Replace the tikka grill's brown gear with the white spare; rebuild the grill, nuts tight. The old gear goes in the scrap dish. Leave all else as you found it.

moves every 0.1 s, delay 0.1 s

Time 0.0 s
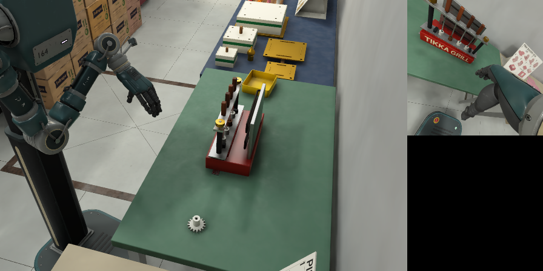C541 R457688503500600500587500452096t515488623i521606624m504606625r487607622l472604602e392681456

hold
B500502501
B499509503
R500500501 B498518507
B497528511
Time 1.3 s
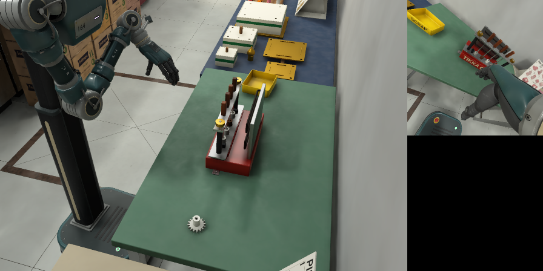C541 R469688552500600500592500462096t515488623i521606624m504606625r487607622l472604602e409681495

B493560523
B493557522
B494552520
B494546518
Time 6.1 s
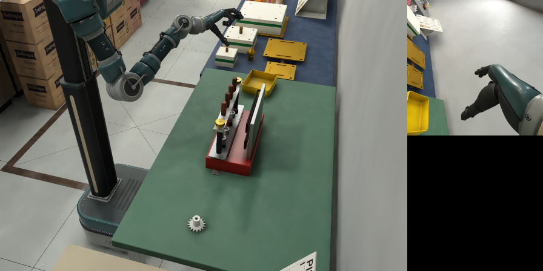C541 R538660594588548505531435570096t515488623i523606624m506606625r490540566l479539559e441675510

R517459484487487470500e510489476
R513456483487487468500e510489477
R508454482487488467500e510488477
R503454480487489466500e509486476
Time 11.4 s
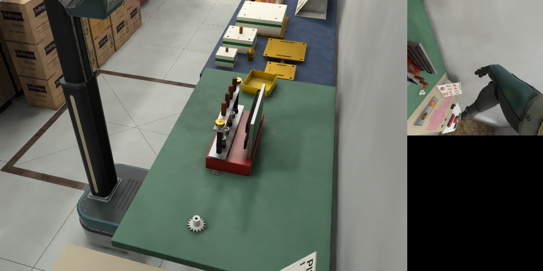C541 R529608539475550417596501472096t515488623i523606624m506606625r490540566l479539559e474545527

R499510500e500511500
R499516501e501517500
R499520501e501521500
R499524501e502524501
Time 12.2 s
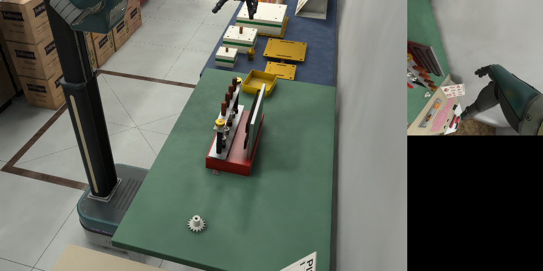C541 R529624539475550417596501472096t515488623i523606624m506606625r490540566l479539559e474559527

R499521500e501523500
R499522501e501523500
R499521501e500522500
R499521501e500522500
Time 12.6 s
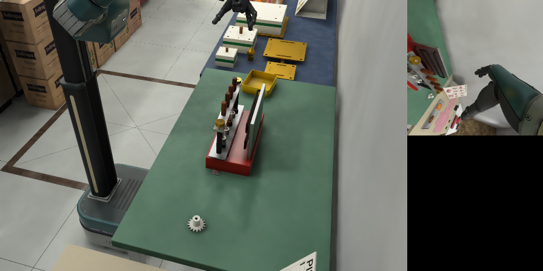C541 R529633539475550417596501472096t515488623i523606624m506606625r490540566l479539559e474568527

R499521500e501522500
R499520500e501521500
R499519501e501521500
R498519501e501521500
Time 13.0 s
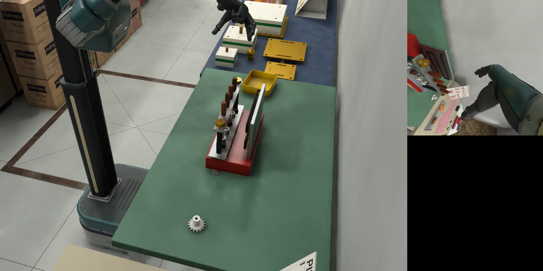C541 R529643539475550417596501472096t515488623i523606624m506606625r490540566l479539559e474579527

R498518501e500521500
R499520500e500522500
R499521500e501523500
R499522500e501523500
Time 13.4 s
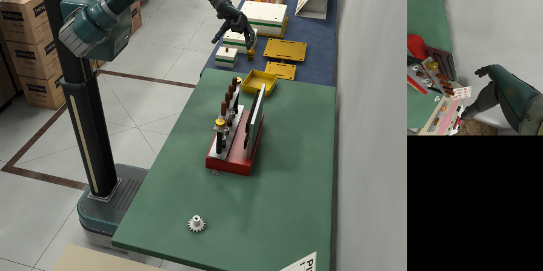C541 R529651539475550417596501472096t515488623i523606624m506606625r490540566l479539559e474586527

R499520501e500522500
R499516501e499521500
R499511501e499516500
R499505500e500508500
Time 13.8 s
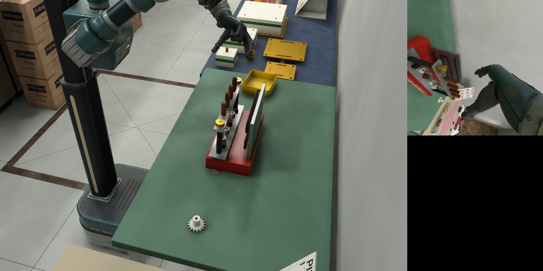C541 R529659539475550417596501472096t515488623i523606624m506606625r490540566l479539559e474594527

Re501502500
hold
hold
hold
R503512500493499501500t500501500i500497501m500499500e511515505
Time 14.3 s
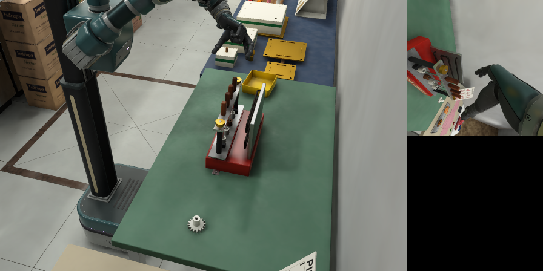C541 R529659539475550417596501472096t515488623i523606624m506606625r490540566l479539559e474596527

R507524499486499503500t500506501i500490501m500493500e521531511
R513537498480500506500t500512501i500486501m500488500e530549515
R515542497477500506500t500514501i501488500m500488500e531559516
R512538497479499506500t500512500i501489500m500488500e523551516
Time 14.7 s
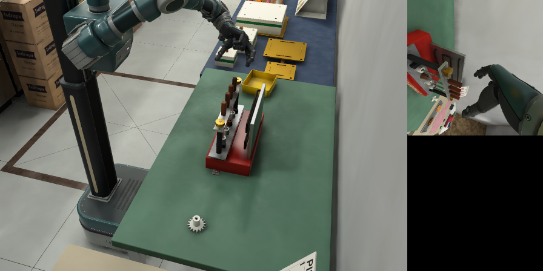C541 R533667538474535410596500472088t515494624i523595626m506599625r490540566l479539559e481607530

R507526498485499504500t500510500i500489500m500488500
R502511499492500501500t500512500i500489500m500488500
R499504500t500513500i500489500m500488500
R499500500500499500500t500511500i500488500m500488500
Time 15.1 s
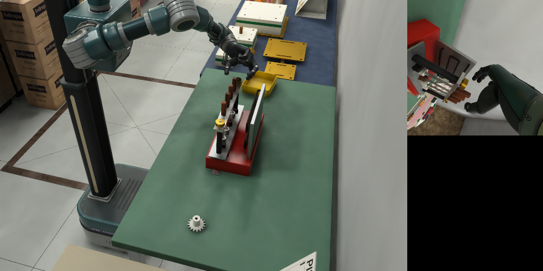C541 R537678537472511405596499472055t515511624i524580626m506582625r490540566l479539559e487623536

Rt500510500i500494500m500488500
Rt500509500i500494500m500495500
Rt500503500m500495500
Rt500503500
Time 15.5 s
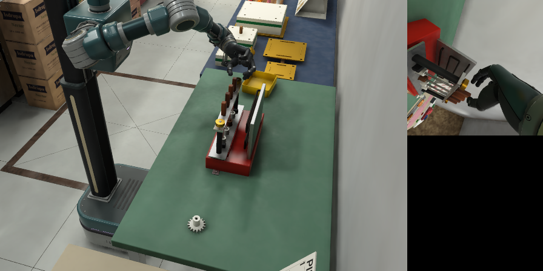C541 R537678537473512404596500473031t515524625i524570626m506570625r490540566l479539559e487622536

R499500499t500506499i499495499m500495499r500500499
Rt500502500i500499500m500499500r500500499
Rr500501500
Ri500502500r500500501
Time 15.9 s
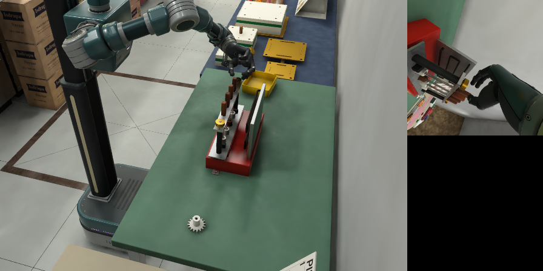C541 R537678537473512404596500473024t515528624i523566625m506566625r490540566l479539559e487622536

Ri500501500m500501500
hold
R497500495
R494502486500501500500r500500499
R491502478
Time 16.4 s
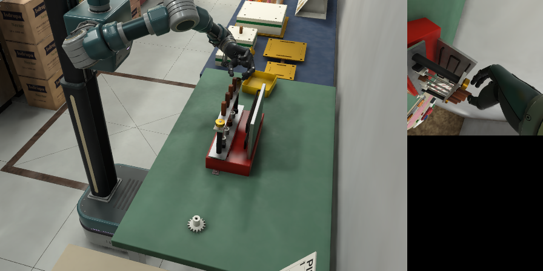C541 R536678535473512404596500473027t515526624i524568625m506568625r490540567l479539559e487622535

R490503477499501500500
R492502483
R496501493
hold
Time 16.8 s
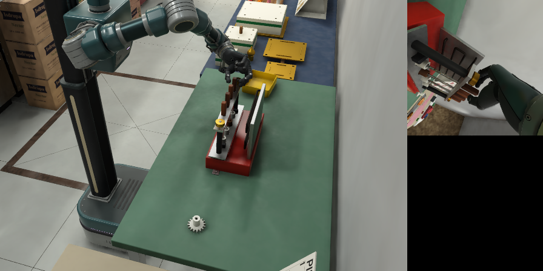C541 R533679527472511405596499472027t515526624i524568625m506568625r490540566l479539559e487620529

hold
hold
hold
R499500500500500499500t500503500i500497500m500497500
R498500501500500498500t500505500i500495500m500495500
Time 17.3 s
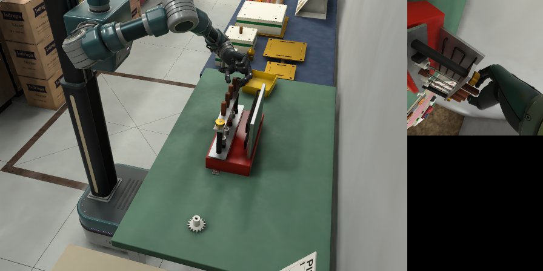C541 R533679527472511405596499472026t515527624i524567625m506567625r490540566l479539559e487620529

Rt500505500i500495500m500495500
R499500501501500500500t500505500i500494500m500495500
Rt500505500i500495500m500495500
R499497500t500505500i500494500m500495500
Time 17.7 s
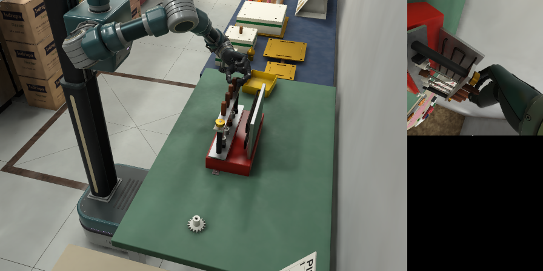C541 R533680527472512405596498472014t515532625i524561626m506561625r490540566l479539559e487620529

R499486500t500500499i500499500m500497500
R499472501t500505498i499497499m500498499
R499459501t501510497i499496498m500497498r500501498l500500498
R498452500t501513496i499494498m500496497r500500497
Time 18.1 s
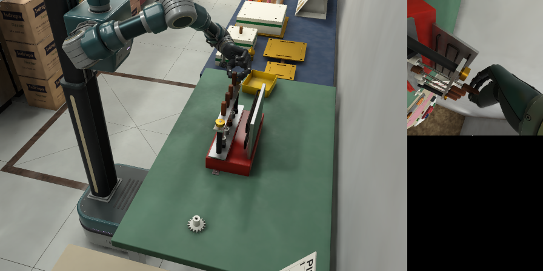C541 R533670527472512405596498472012t515533624i524559626m506559626r490540565l479539559e484613528

R498449500r500500497l501500497
R499449501m500495498r500500497
R499448501r500500497l501501498
R495451503502500500500i499493498r500500497l500500498
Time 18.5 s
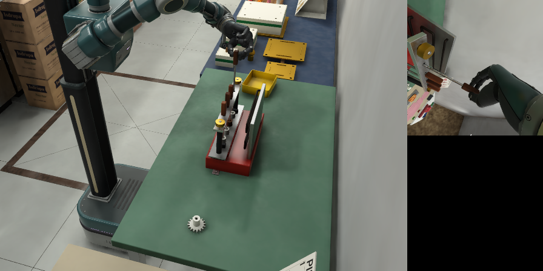C541 R533648527472512405596499472011t515534624i524559626m507560625r490540562l479540556e477600526

R480469514510500497500
R468492527519500494500r500500497l500500498e486483492
R470515539525500493500e496496497
R480531547526500492500e509511500
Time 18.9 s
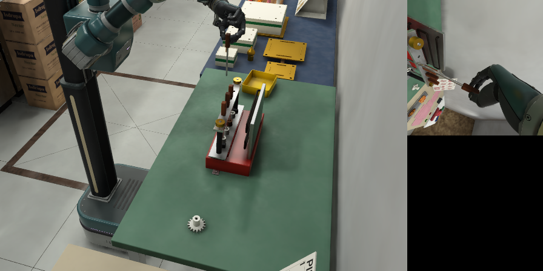C541 R524642535474531409596499472011t515534624i524559626m507560625r490540559l479540553e472594524

R488540550526500493500t501511497r500501498l500501498e519524501
R491542549526500493500e524532498
R492544545526500493500e526541494
R494547542526501492500r499501499l500501499e524542495
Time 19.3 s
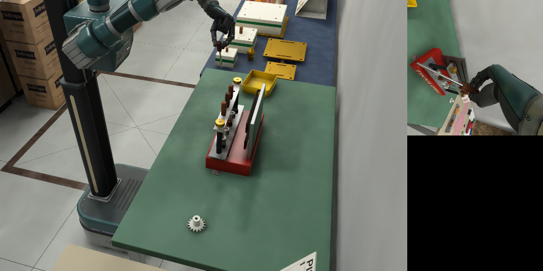C541 R520660556480565427596499473011t515534624i524559626m507560625r491541557l479541551e477601523

R496550538526501492500e519537495
R498552535526500493500e517537493
R500555531526499493500r500502500e518549486
R502558527526500493500e517562482
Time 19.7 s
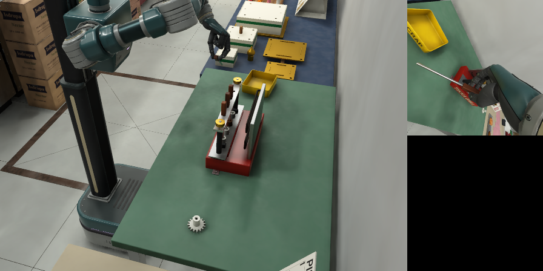C541 R519682572488589456596499472011t515534624i524559626m507560625r490542556l478542551e486617521

R503559523525500492500e513571479
R504560522525500492500e507577479
R504560522525500492500
R504559521524500493500e494564482
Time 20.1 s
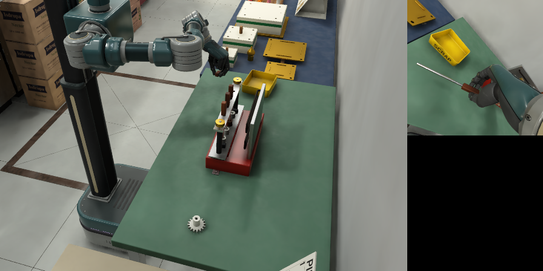C541 R522710585499600495596499471011t515534624i524559626m507560625r490543556l478542551e491652512

R502550515517499494500e493547487
R501540508510499496500
R501527504505500498500
R500520501
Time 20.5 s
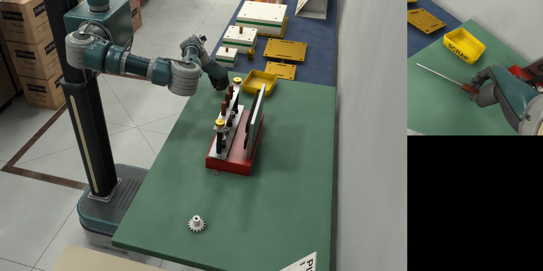C541 R523727590505599513596499472011t515534624i524559626m507560625r490543556l478542551e489665509

R500510500
hold
hold
Rt501506499i499497499m500498500
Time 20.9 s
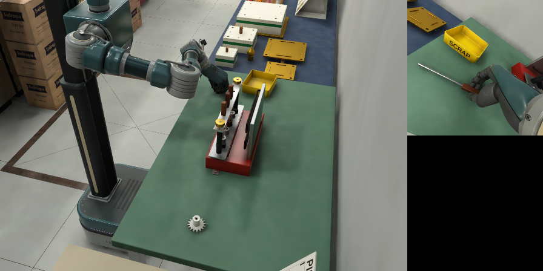C541 R523729590505599514596499472010t515533624i524559626m507559624r490543556l478542551e489668509

Rt500501500i500501500m500500501
Rt500499500m500501500
Rt500499500i500502500m500502500
Rt500498500i500502500m500503500
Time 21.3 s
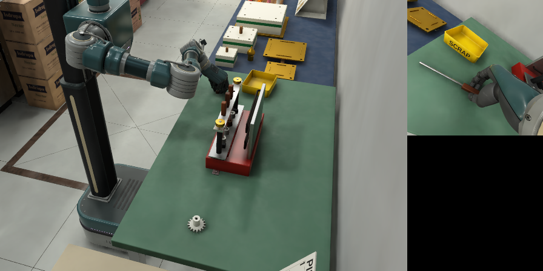C541 R523729590505599514596499472013t515532625i524560626m507559624r490543556l478542551e489668509

R499501499t500497500i500503500m500504501
R499489499t500492500i500507500m500509501r500498503l500499503
R499474497497500501500t499491500m500510501r500499503
R502459489488500503500t500496500m500505501r500498507l501498506e506471505
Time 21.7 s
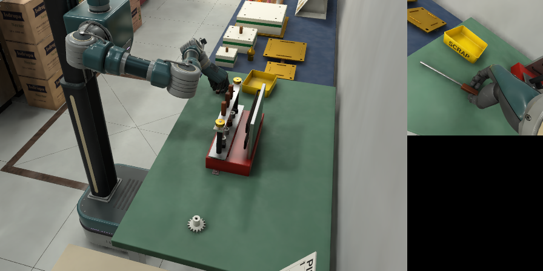C541 R523727590505599514596499471023t515527624i524565626m507566625r490542558l478541552e489667509

R503452480479500506500r500499505l500499503e506468508
R505450475474500508500t500501500m500499500r500500504e506462514
R505452472471500509500t500501500m500499500r500500502l500500502e504459516
R505453471470500509500r500500502
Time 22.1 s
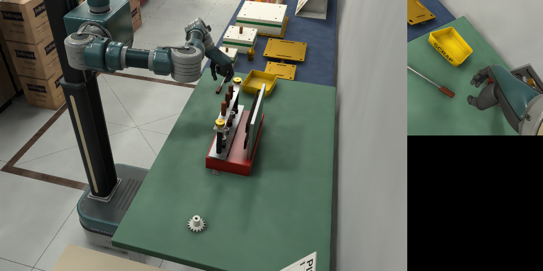C541 R525705578495598479596499472028t515525624i524568626m507568625r490541564l478540556e492650513

R505454470470500508500
R505459469470500508500r500499501l501500502
R506462466471500509500r500499501e494456517
R506468463471500509500e490451517
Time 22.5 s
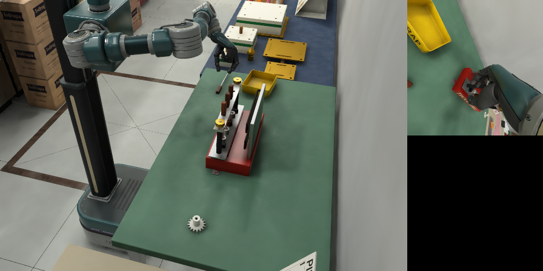C541 R527689566485582445596499472028t515525624i524568626m507568625r490540566l479539559e491637519

R506473460471500508500e488456517
R507481457471500508500e490469514
R507489452471500508500e493480510
R507497448471500508500e496490506
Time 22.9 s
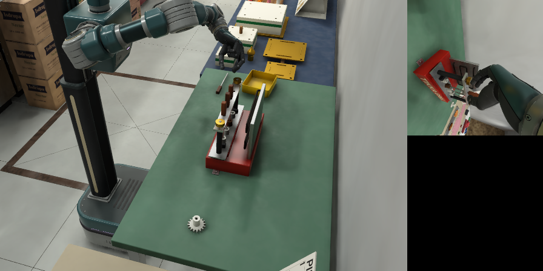C541 R529678547476550417596499472028t515525624i524568626m507568626r490540566l479539559e487620525

R507502446472500508500
R503505449478500506500
R498507454486500504500
R494507464493500502500e501503479
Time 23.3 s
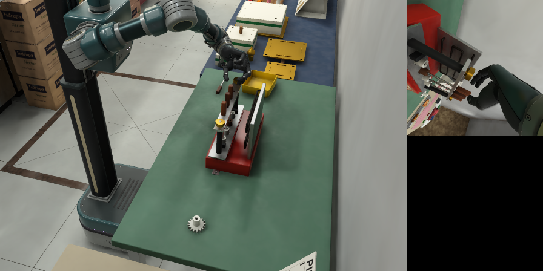C541 R532677525472515405596499472028t515525624i524568626m507568626r490540566l479539559e486617525

R493506475e501505479
R495504488e500503487
hold
hold
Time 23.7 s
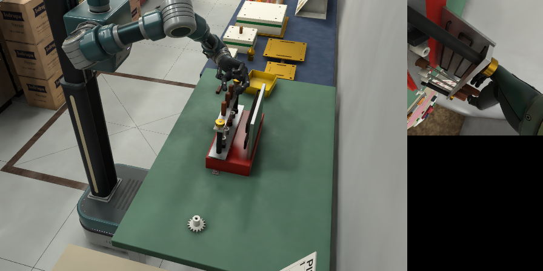C541 R530680515472511405596499472028t515525624i524568626m507568626r490540566l479539559e486618517

hold
hold
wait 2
R499500502
hold
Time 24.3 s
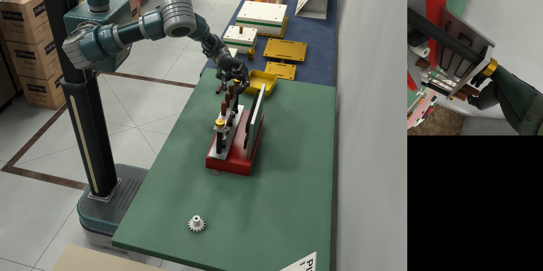C541 R530680515472512405596499472028t515525624i524568626m507568626r490540566l479539559e486618517

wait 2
R499499501500500499500t500505500i500493500m500494500
hold
Rt500505500i500493500m500494500
R499499500t500504500i500493500m500494500
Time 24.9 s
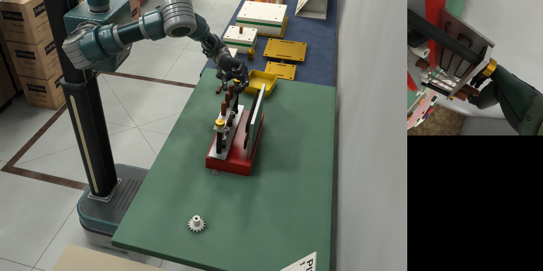C541 R530680516472512405596498472020t515529624i524563626m507564626r490540566l479539559e486618518

Rt500504500i500493500m500494500
Rt500502500m500494499
Rm500498499
R499497501t500507498i499495498m499498498r500500499l500500499
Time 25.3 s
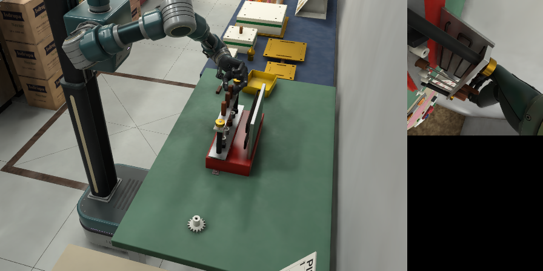C541 R530679516472512405596498472012t515531625i525558627m507558626r490540566l479539559e486618517

R498486501t501512496i498493497m499496498r500500497l500500497
R498473501t501514496i498492497m499495498
R499460501500499500500t501513496m500495498r500500497l501500497
R499453501r500500497l501501498
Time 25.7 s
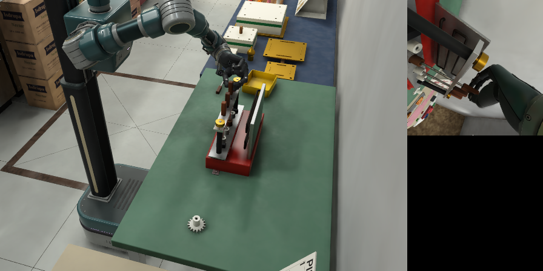C541 R529672516472512405596498472011t516532624i524557626m506558625r490540563l479539557e483611516

R499450501t501512497r500500497l501501498
R499450502r500500497l500500498
R498449503501501500500
R494455507503501499500r500501497l500500498
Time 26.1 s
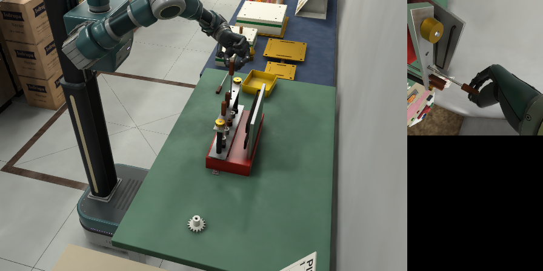C541 R529654516473512404596498473011t515532625i524557626m506558625r490540560l479540554e477602515

R484482521511500497500
R473513535520500494500e497497498
R468531542524500493500t501512496r499501499l500501499e503504498
R467535542525500493500e504504500
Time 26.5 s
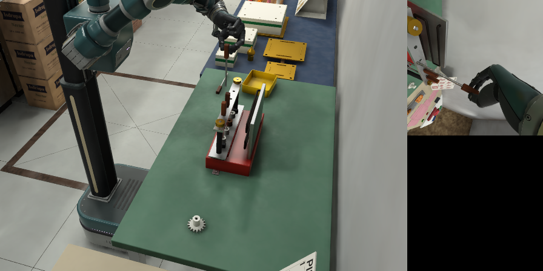C541 R523647524474528408596499472011t515532625i524557626m506558625r490541558l479540552e472595514

R468537541525500493500e505506500
R469538541525500493500r500501499l500501499
R472541541526501493500
R477544540527501492500
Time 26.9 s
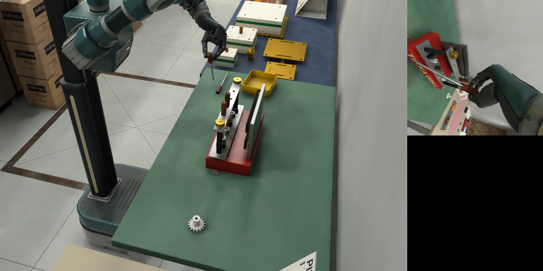C541 R511663541479561423596498473010t515532624i524557626m506558625r490541557l478541552e473597514

R485548538527500492500
R492550536527500493500
R499551534527500493500
R505552532526500493500
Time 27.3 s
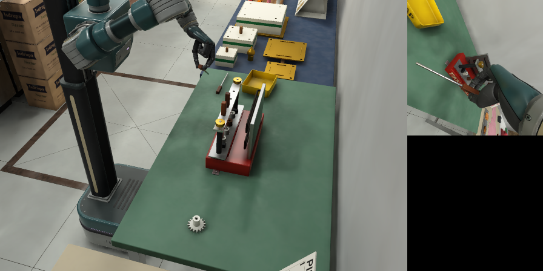C541 R505683558488587452596498472010t515532624i524557626m506558625r490542556l478542551e480607513

R510554530526500493500
R513555529525500492500
R514554527525500492500
R513552526523499493500
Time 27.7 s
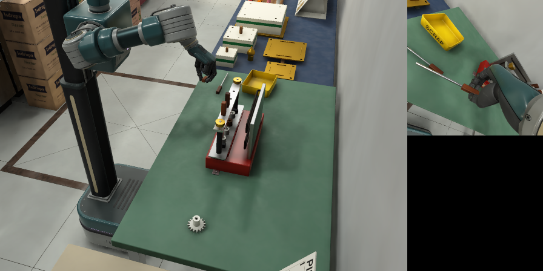C541 R509706572497599487596499472010t515532624i524557626m506558625r490542556l478542551e487623510

R510545518517500495500
R506536510510500496500
R502526504
R500519502e502519498
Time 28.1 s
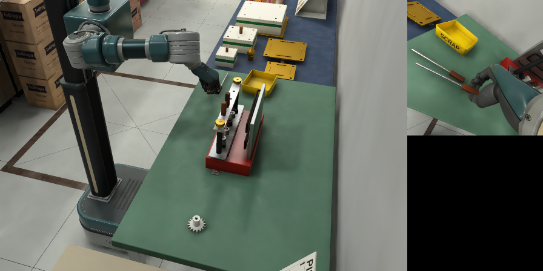C541 R514727581505599513596499472010t515532624i524557626m506558625r490542556l478542551e491642509

R500510501e500515496
R500504500500500500500e500508496
Rm500498500r500501499e500502499
R500503500500500500500
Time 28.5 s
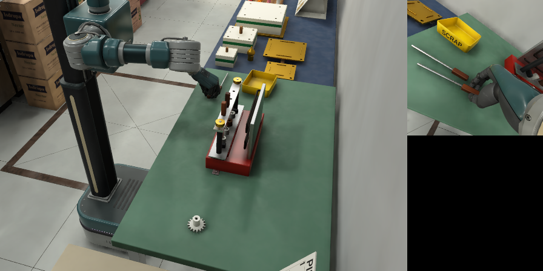C541 R514730581505599513596499472010t515531624i524556626m506557624r490542556l478542551e491646508

hold
Rt501510498i499495498
Rt500503499i500498499m500499500
R499503500500501500500t500499500i500501500m500501500
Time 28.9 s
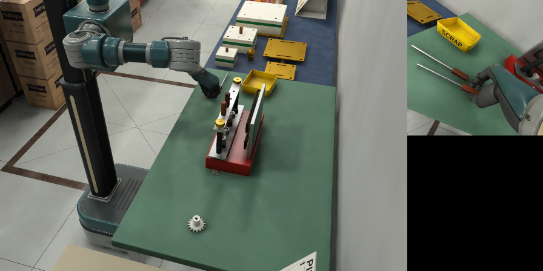C541 R514730581505599513596499472010t515531624i524556626m506557624r490543556l478542551e491645508

Ri500501500m500502500
R499503500500500500500t500498500i500502500m500503500
Rt500497500i500502500m500503500
R499500500499499500500t500493501i500507500m500507501r500499502l500499501
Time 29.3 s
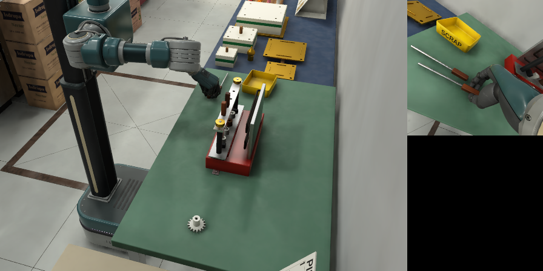C541 R514730581505599514596499471013t515530624i524559626m506558624r490543556l478542551e491645508

R499488500t500490500i500512499m500510501r500497503
R499474498497500501500t500490500i499510499m500511501r500499505l501498505
R499459488489500503500t500498500i499504500m500505501r500499504l500499503
R499452478480500506500t500503500i500499500m500500501r500500506l501499506
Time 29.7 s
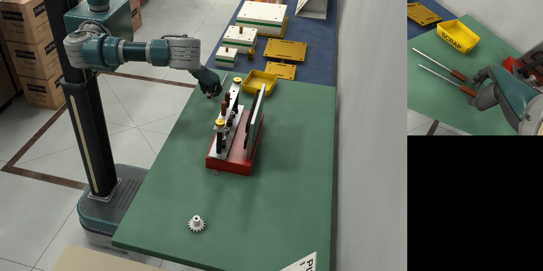C541 R514725581505599512596499472032t515522624i524569625m506568625r490540559l478541553e490642508

R499451471474500507500t500505500i500498500
R498453469471500508500r500500504l501499504e493471505
R499455467470501509500e495482504
R501458465470501509500e496486504
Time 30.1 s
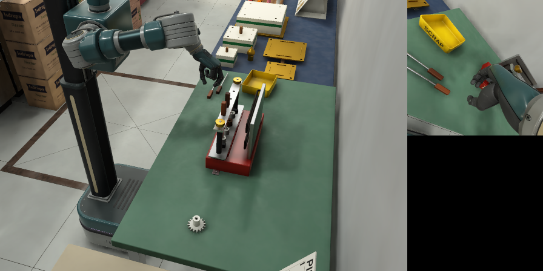C541 R513705569496598479596498472028t515525624i524568625m506568626r490540565l479539559e487625510

R503461463470500509500e497488504
R505466462470500509500e498493503
R510472460470500508500e498494503
R513478457470500508500e496488506
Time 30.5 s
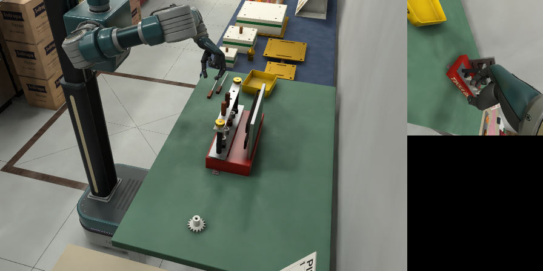C541 R514688552484579441596499472027t515526624i524568625m506568626r490540566l479539559e486620510

R517484455470500508500e495484509
R520488452471500508500e496486511
R523492451471501508500
R523495450472500508500
